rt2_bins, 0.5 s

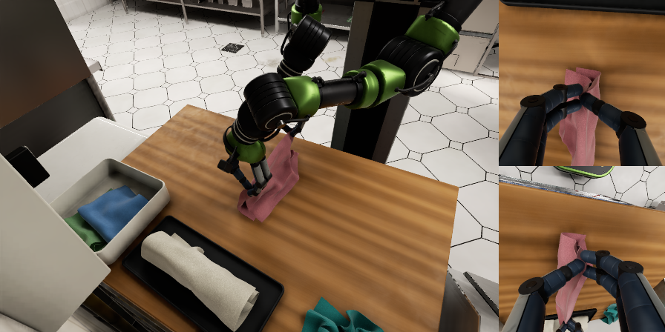R 385 -131 81, 22 25 -94, -26 95 20, 0, tips 0 -5 141, 12 6 144, -12 6 144. L 606 -132 81, 11 11 -99, -8 -99 -12, 0, tips 0 6 141, 12 -7 145, -12 -7 144. Base. Camera 961 110 600, -57 -39 -72, -49 87 -7

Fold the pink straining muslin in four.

0 126 90 96 130 151 113 255 128 128 128 128 128 128 128 128 128 126 88 97 128 133 118 255 128 128 128 128 128 128 128 128 128 128 128 128
